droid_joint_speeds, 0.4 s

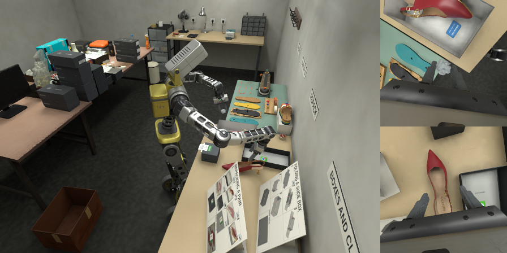R joints 64 54 -63 63 -93 105 -145, 447 -402 135, -32 17 -93, 46 89 1, 75. L joints 69 36 -76 115 -117 87 -28, 425 84 170, 24 -13 -96, -94 21 -26, 35. Torso joints 470. Base. Camera -133 -1363 1141, 16 79 -59, 98 -21 -1

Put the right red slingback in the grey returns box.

[0.20, -0.23, -0.06, -0.64, -0.14, 0.05, -0.41, 0.31, 0.00, 0.00, 0.00, 0.00, 0.00, 0.00, 0.00, 0.71, 0.000, 0.000, 0.000, 0.000]
